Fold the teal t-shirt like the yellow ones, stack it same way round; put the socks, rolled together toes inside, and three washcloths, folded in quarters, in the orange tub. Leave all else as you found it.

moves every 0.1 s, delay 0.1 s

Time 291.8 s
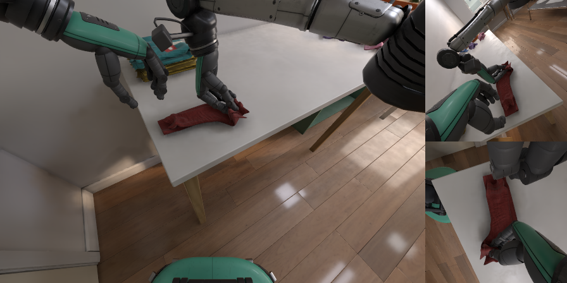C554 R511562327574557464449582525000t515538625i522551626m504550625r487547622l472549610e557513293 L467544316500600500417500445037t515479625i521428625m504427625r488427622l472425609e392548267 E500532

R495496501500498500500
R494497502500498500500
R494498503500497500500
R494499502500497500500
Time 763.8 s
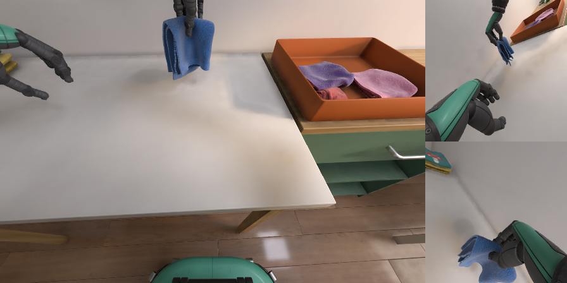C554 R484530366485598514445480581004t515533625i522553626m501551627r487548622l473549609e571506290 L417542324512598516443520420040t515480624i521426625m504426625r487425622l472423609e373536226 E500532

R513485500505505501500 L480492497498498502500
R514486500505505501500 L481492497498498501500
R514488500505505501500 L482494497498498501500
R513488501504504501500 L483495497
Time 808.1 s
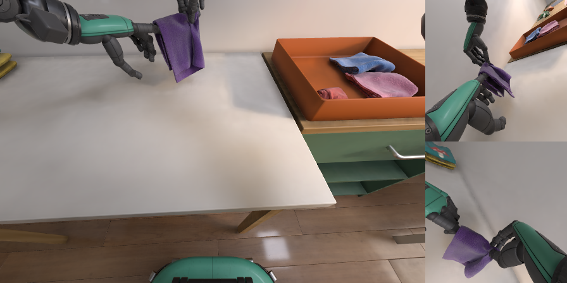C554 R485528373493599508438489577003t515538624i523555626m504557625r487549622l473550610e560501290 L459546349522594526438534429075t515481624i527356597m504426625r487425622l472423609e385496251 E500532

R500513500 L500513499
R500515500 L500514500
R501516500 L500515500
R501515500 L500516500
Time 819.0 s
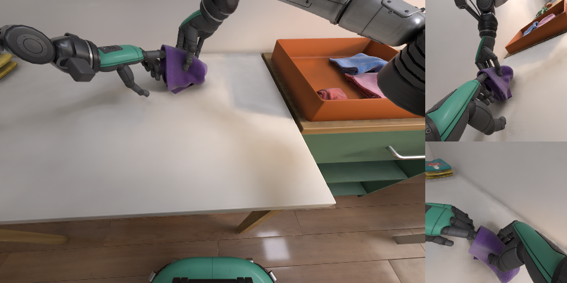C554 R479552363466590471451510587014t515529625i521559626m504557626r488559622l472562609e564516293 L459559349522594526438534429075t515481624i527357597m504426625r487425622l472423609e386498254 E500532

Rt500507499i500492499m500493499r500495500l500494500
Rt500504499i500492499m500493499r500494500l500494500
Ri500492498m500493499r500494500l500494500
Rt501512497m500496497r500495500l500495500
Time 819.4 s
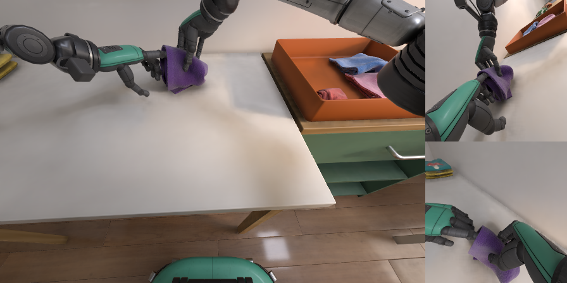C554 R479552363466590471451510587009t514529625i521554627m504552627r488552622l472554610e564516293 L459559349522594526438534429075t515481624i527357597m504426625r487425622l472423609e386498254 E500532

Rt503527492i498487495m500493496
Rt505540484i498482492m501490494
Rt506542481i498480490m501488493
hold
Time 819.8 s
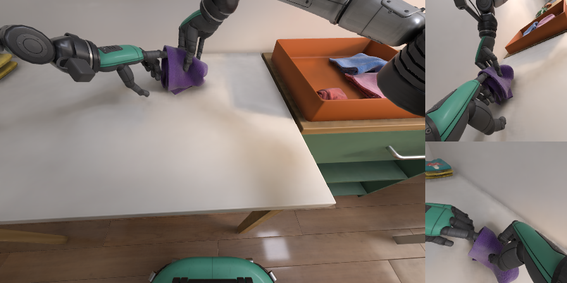C554 R479552363466589471451510587006t514529625i520551626m503552626r487548622l472549610e564516293 L459559349522594526438534429075t515481624i528357597m504426625r487425622l472423609e386498254 E500532

Rr500499499
Rt506540482i498478490m504487494
hold
hold
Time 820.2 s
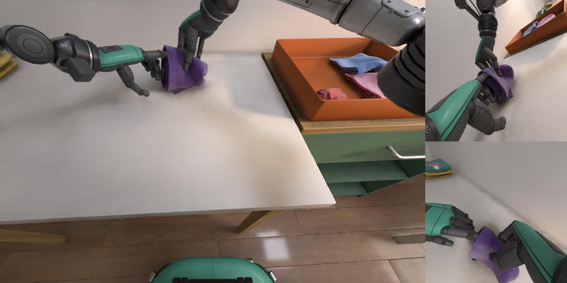C554 R479552363466589471451510587005t514532625i521553626m502552626r487548622l472549610e564516293 L459559349522594526438534429075t515481624i527357597m504426625r487425622l472423609e386498254 E500532

Ri497477489
Rt504540481
hold
Lt500502500i498508508
L498500497t500500501i494548528
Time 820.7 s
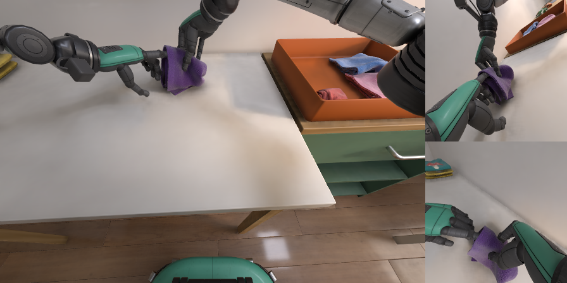C554 R479552363466590471451510587005t516532625i521552626m508553627r487548622l472549610e564516293 L459559349522594526438534429075t515481624i527357597m504426625r487425622l472423609e386498254 E500532

L495500494500500499500t500500501i494555527
L493500491t500499500i496545517
L491499489i499523503
R500497500501500499500 L489499487i499513500
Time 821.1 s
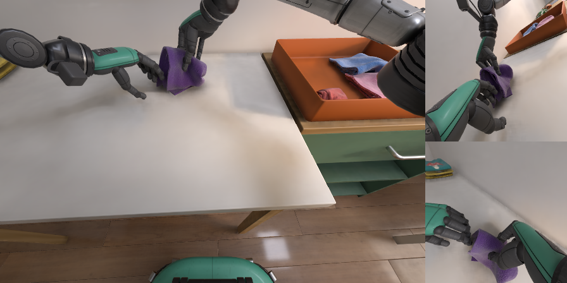C554 R479552363466590471451510587005t516532625i521552626m508553627r487548622l472549610e564516293 L456559346523594526438535429047t515481625i521411625m504426625r487425622l472423609e384500251 E500532

R500496499503500498500 L488499486i500512500e491506483
R500492499505501497500 L486498485t500497499i500501500m500502500r500501500l500501500
R501489499506502496500 L486497484t500501500i500501500m499500500r500499500l501500500
R501485500507502495500 L485496484t500501500i500501500m500499500
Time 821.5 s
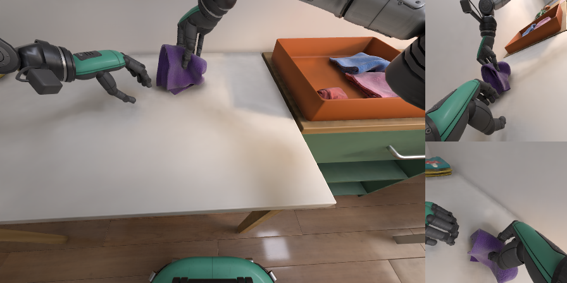C554 R479550363469592476452507588005t516532625i521552626m508553627r487548622l472549610e565514293 L450558340523594526439535429040t515479624i521421625m504427625r487426622l472423609e379503244 E500532

R501484500507501494500m497485492 L484496485t501495500i500506500m500501500r500499500
R502483500508501494500 L484495486499500501500t500501500i500501500m501500500
R502483500508502493500e500481494 L485493486t500501500i500502500l499500500
R503483500508502493500 L486492487499500501500i500501500m500499500
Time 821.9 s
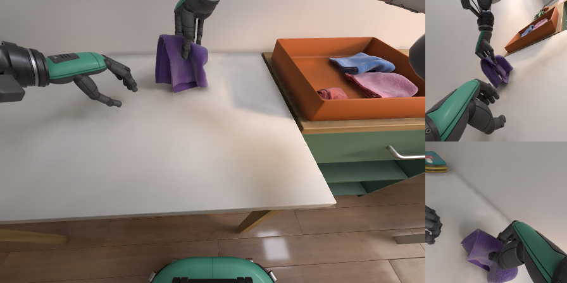C554 R480544363477596487454501589005t514533625i521552626m502552627r487548622l472549610e566508292 L444556334523594526439534429038t515478624i521424625m504427625r487425622l473423609e374513234 E500532

R503482499508501493500i498476489 L485491488
R504483499508501493500 L485491489499500501500
R505483500508501493500 L486490490
R505483500507501494500t506540481i498476489m504485492 L488490491499499501500
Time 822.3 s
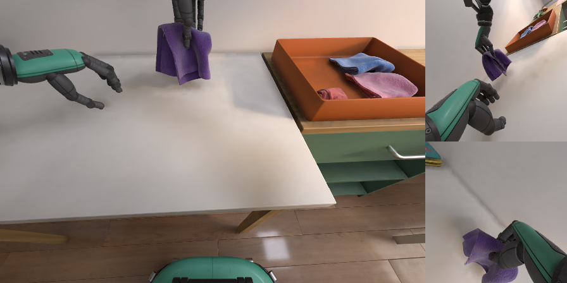C554 R482536364487599499456495590005t514532625i521552626m501552627r487548622l472549610e565501289 L437553329522594525438533429040t515480624i521425625m504426625r487425622l472423609e372530228 E500532

R504485500506501495500 L489490492
R503487500505501496500 L490491493499500501500
R503489500504500497500 L492493495
R502492500502500498500 L495495497
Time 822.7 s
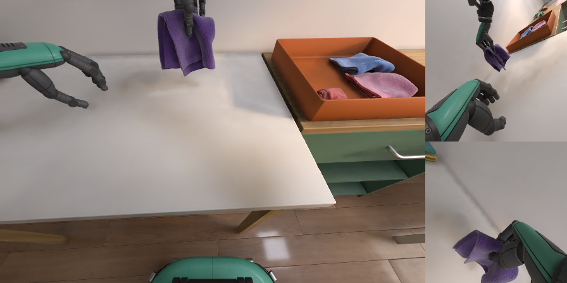C554 R484531364494600508457490590004t514532625i521552626m501552627r487548622l472549610e565496288 L432549325521595524439532428040t515480624i521426625m504426625r487425622l472423609e373540226 E500532

hold
hold
hold
hold
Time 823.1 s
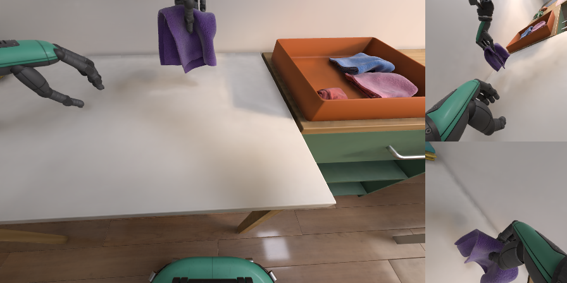C554 R484529364495599509457490590004t514532625i521552626m501552627r487548622l472549610e565495287 L431548325521595524439532428040t515480624i521426625m504426625r487425622l472423609e373541226 E500532

hold
hold
hold
hold
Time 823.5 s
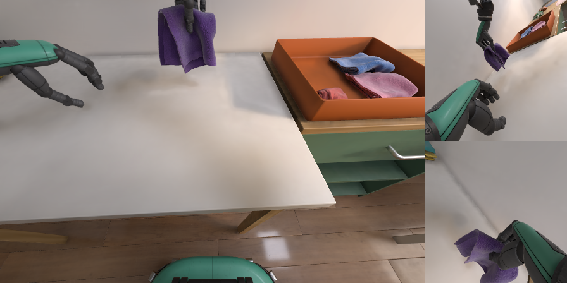C554 R484529364495599509457490589004t514532625i521552626m501552627r487548622l472549610e565495287 L431548325520595524439532428040t515480624i521426625m504426625r487425622l472423609e373541226 E500532

hold
hold
R503498501501501500500 L499499500
R507496502502501500500 L498498500499500500500
R510495503503501501500e509495496 L496497499499499501500
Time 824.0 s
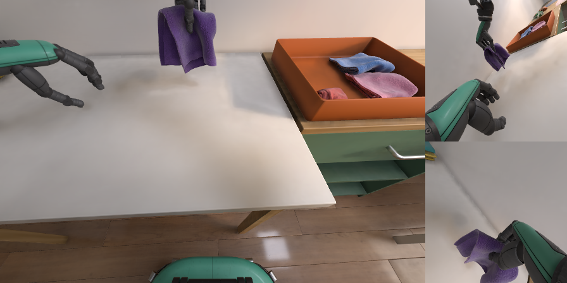C554 R485529365495599509457490590004t514532625i521552626m501552627r487548622l472549610e565495287 L431548325520595524439532428040t515480624i521426625m504426625r487425622l472423609e373540226 E500532

R512494503503502501500 L495497499
R515492504504503501500 L494497499
R517491505504503502500 L493496499499500501500
R519491506505503502500 L492496499498499501500
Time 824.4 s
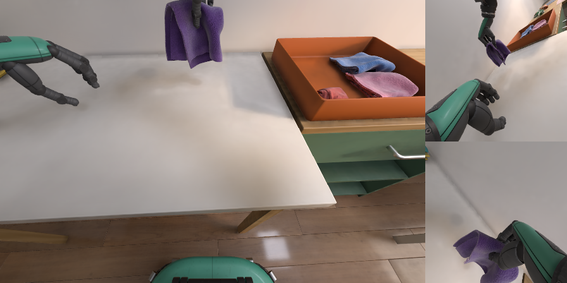C554 R490526366494599514460485590004t514533625i521552626m501552627r487548622l472549610e569493285 L429547325520595523439530427040t515480624i521426625m504426625r487425622l472423609e373541226 E500532

R521490507505503502500 L492495499
R522490506505504502500 L491495499499499501500
R524490507506504502500 L490495499
R526491508507504502500e519497491 L490496498498500502500
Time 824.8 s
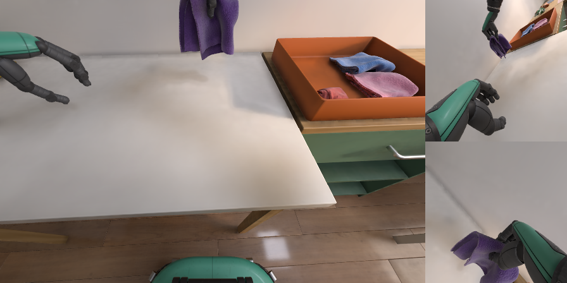C554 R498522369492597521465477591004t514533625i521552626m501552627r487548622l472549610e576493283 L425545324518596522440528425040t515480624i521426625m504426625r487425622l472423609e373540226 E500532

R528492508507504502500t506540481 L490496498498499502500
R529492508507505503500 L490495499498499502500
R530494509507505503500 L490495499498499501500
R531495509507505502500 L491495499499499501500
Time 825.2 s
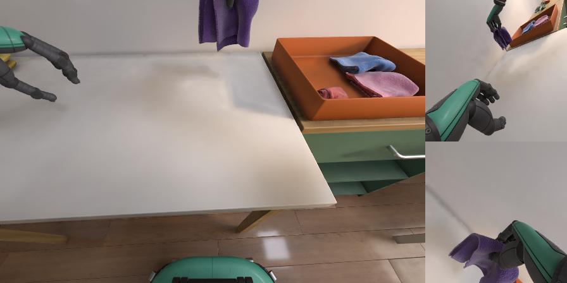C554 R510519373490594532472467590004t514533625i521552626m501552627r487548622l472549610e585493279 L421543324516597519440525424040t515480624i521426625m504426625r487425622l472423609e373539226 E500532

R533497509506505501500 L490496499499499501500
R534497509505505501500e517503491 L490496498499498501500
R534498509505505501500e516502490 L491495498499498501500
R535497509506506501500e515503491 L491496498499499501500
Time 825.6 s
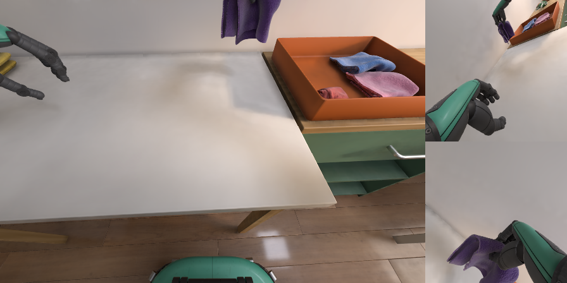C554 R524517378491591541479458588004t513533625i521552626m501552627r487548622l472549610e593495276 L417542323514597518441523423040t515480624i521426625m504426625r487425622l472423609e373539226 E500532

R537499509506506500500 L491496499498499501500
R537498509505505500500 L491496499498498501500
R537499510505505501500 L491496499
R536498510506506501500 L491496499499499501500
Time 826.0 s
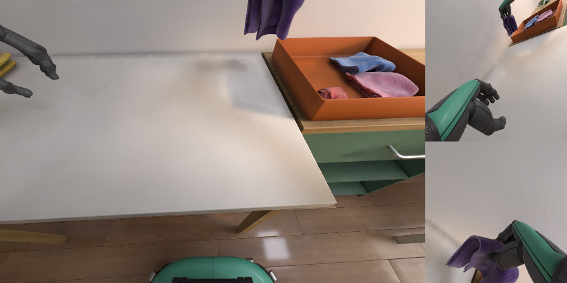C554 R538517381493588548486452586004t513533625i521552626m501552627r487548622l472549610e600497272 L413540323513598516442520421040t515480624i521426625m504426625r487425622l472423609e373538226 E500532

R536499509506506501500e512506492 L491496499499498502500
R535499509505505501500e510505493 L491497498499498502500
R536499509505505501500e510506493 L491497498499499501500
R536501510506506500500e509507494 L491497499498499501500
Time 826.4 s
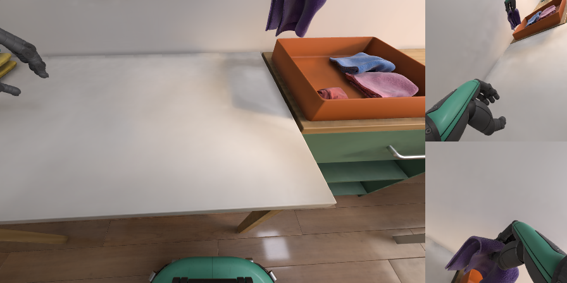C554 R555516387497583556494444583004t513533625i521552626m501552627r487548622l472549610e605501269 L409539322510598515444518419040t515480624i521426625m504426625r487425622l472423609e373538226 E500532

R536502510506506500500 L491497500
R537504511506506500500 L491497499499498501500
R537505511506505500500 L491497499
R534507510506505500500 L491497499499499501500
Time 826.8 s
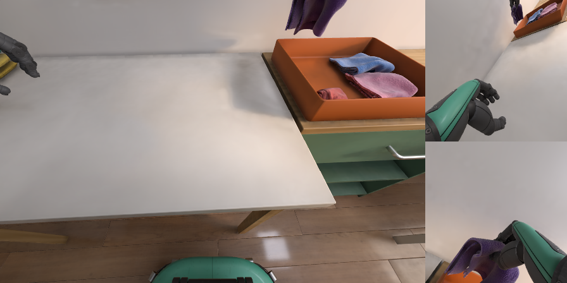C554 R571517392501578563501437578004t513534625i521552626m501552627r487548622l472549610e609504267 L405538322509599513445516418040t515480624i521426625m504426625r487425622l472423609e373537226 E500532

R528508508506505500500 L492498500499499501500
R520510506505505499500 L494498500499499500500
R512511505504504499500 L495499499499499500500
R506513503503503500500 L496499499
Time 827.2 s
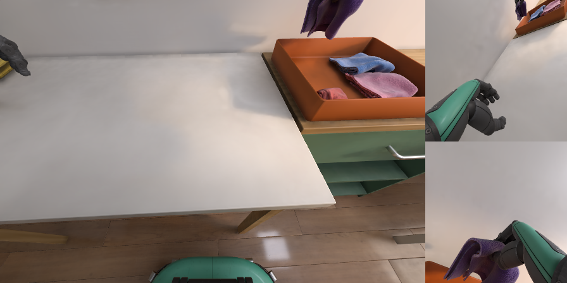C554 R583521396506573568506432573003t513534625i521553626m501552627r487548622l472549610e611509266 L401537322508599512447514417040t515480624i521426625m504426625r487425622l472423609e372536226 E500532

R503516502 L497499500
R501519502501500500500e501506500 L498499500
R501520501
R500519501501500500500 L499500499
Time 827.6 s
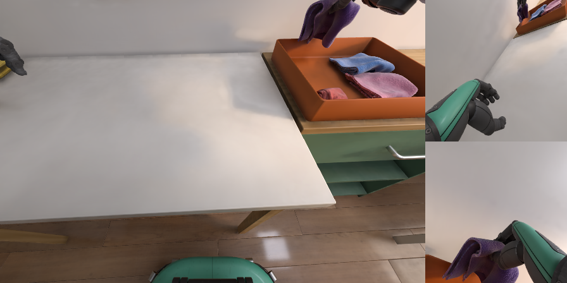C554 R585528397508571570508430571003t513534625i521553626m501552628r487548622l472549610e612513267 L400537322508599511447514416040t515480624i521426625m504426625r487425622l472423609e372536227 E500532

R500518500 L499500499
R500514500 L499499500
R500510500
R500505500
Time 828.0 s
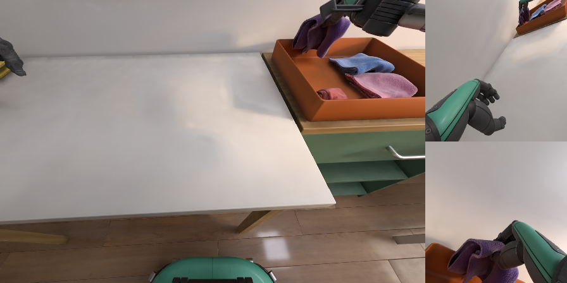C554 R586536397508571570508429570003t513534625i521553626m501552628r487548622l472549610e612517267 L399537322508599511447514416040t515480624i521426625m504426625r487425622l472423609e373536226 E500532

hold
hold
hold
hold
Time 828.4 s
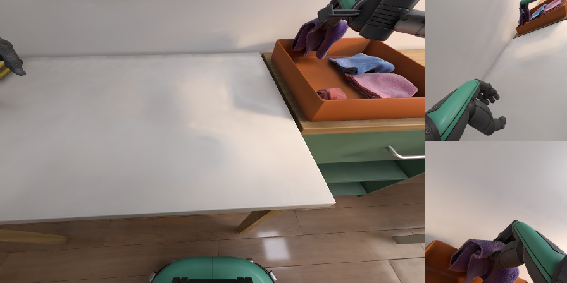C554 R586537397508571570508429570003t513534625i521553626m501552628r487548622l472549610e612517267 L399537322508599511447514416040t515480624i521426625m504426625r487425622l472423609e373536227 E500532

hold
hold
hold
R500504499
R500508498
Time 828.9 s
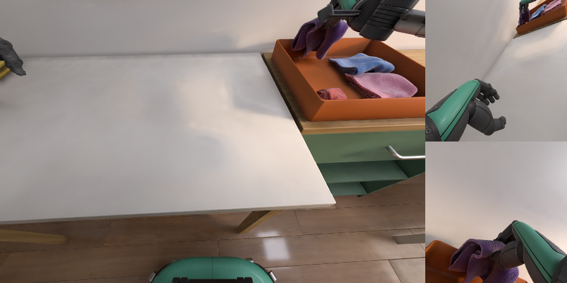C554 R586537397508571570508429570003t513534625i521553626m501552628r487548622l472549610e612517267 L399537322508599511447514416040t515480624i521426625m504426625r487425622l472423609e373536227 E500532

R501511497
R501511497
R501511495
R500511493
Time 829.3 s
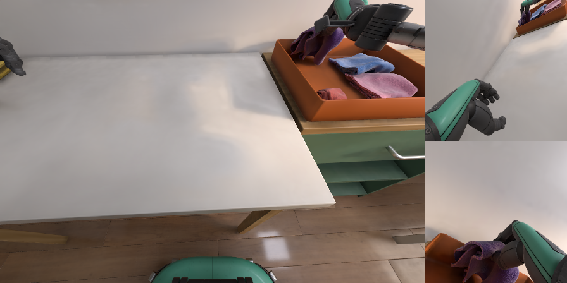C554 R586542396508571570508429570003t513534625i521553626m501552628r487548622l472549610e613520267 L399537322508599511447514416040t515480624i521426625m504426625r487425622l472423609e372536227 E500532

R501509490
R500509487499499500500
R501509485
R501509484499500500500e508498488
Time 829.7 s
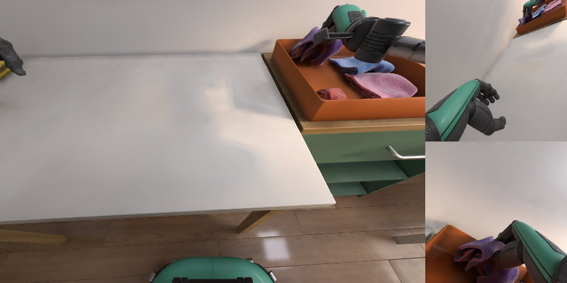C554 R586546392507571570507430571003t513534625i521553626m501552628r487548622l472549610e615522264 L399537322508599511447514416040t515480624i521426625m504426625r487425622l472423609e373536227 E500532

R501509484498500500500e507497489
R501508485497500500500e507501489
R500509485497500501500
R501510486497500501500
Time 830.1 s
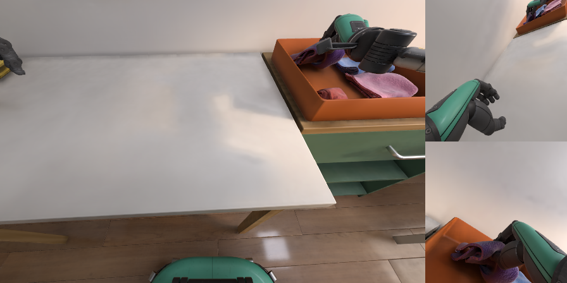C554 R586549385507573568507432572003t513534625i521553626m501552628r487548622l472549610e619522259 L399537322508599511447514416040t515480624i521426625m504426625r487425622l472423609e373536227 E500532

R500508487497500500500
R500508486497500500500
R501508487496500501500
R501508488496500501500
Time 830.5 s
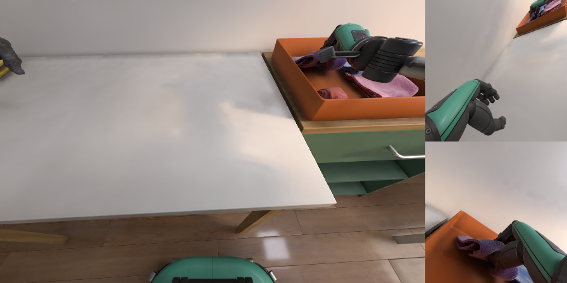C554 R586554378507576564508435576003t513534625i521552626m501552627r487548622l472549610e621523255 L399536322508599511447514416040t515480624i521426625m504426625r487425622l472423609e373536226 E500532

R500507489496500500500
R500507490496500500500
R500506491
R501505493498500500500
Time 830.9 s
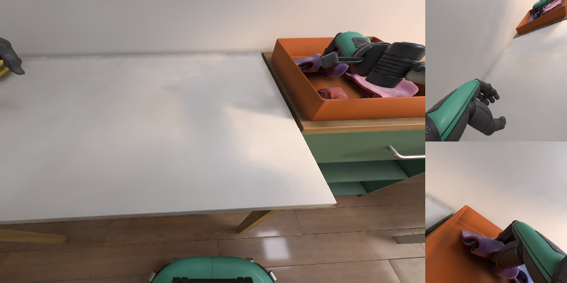C554 R586557374507580560508440579003t513534625i521552626m501552627r487548622l472549610e622523252 L399537322508599511447514416040t515480624i521426625m504426625r487425622l472423609e373536227 E500532

R501503496
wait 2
R500499500t507539482
R500498500t505527489i499486494m503493495r500506501l499505500
R500497499t503505497i500507500m503509498r500513501l498516501
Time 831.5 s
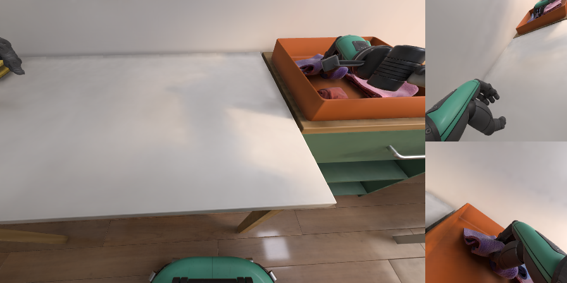C554 R587558372507580559508441580004t513533625i521552626m501552627r487548622l472549610e623523250 L399537322508599511447514416040t515480624i521426625m504426625r487425622l472423609e373536227 E500532

Rt502489500i499518500m502516499r500523500l499523500
R500498500t501485500i499519499m502517498r500518500l500518500
R500498500t501483500i498518497m502516498r501509499
R500497500t500492500i500508499m501508499r500506499l502506499
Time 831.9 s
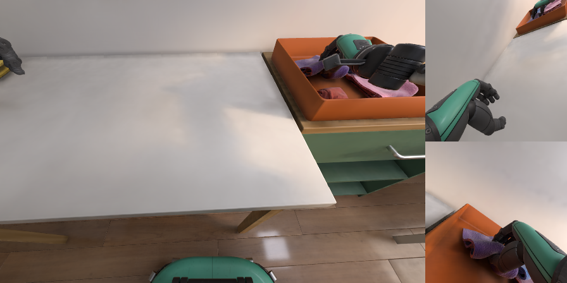C554 R587558372507581559508441580025t515527624i521567626m503566626r487568622l471569610e623523250 L399536322508599511447514416040t515480624i521426625m504426625r487425622l472423609e373536227 E500532

Rt500499500i500502500m500502500
R500498500i500498501
R500498499i500498500r500501500
hold
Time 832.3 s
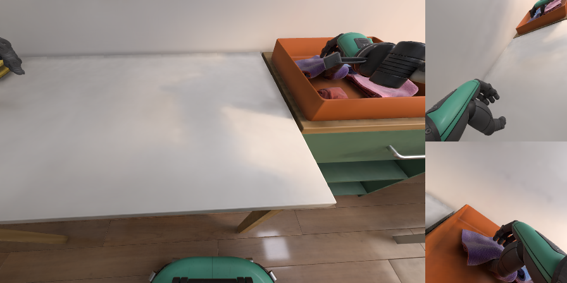C554 R587557372507580559508441580040t515519624i521575625m504574625r487574621l473575609e623523250 L399536322508599511447514416040t515480624i521426625m504426625r487425622l472423609e373536227 E500532

hold
hold
R500497497496500501500
R500494494492500502500
